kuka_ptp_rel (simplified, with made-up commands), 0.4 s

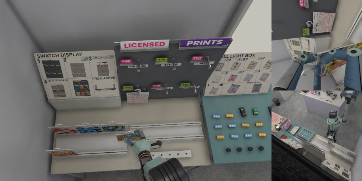R joints -23 36 136 12 -66 -152, 516 180 252, 91 20 -38, -42 43 -80, 19, tips 0 13 131, 17 10 108, -16 11 108. Torso joints 309. Base. Camera 207 200 1425, 41 -2 -91, -5 -100 0

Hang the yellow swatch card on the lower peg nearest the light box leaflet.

PTP_REL {A1 16.09, A2 1.92, A3 -0.84, A4 -16.85, A5 -1.00, A6 2.17}
GRIP(23.9)
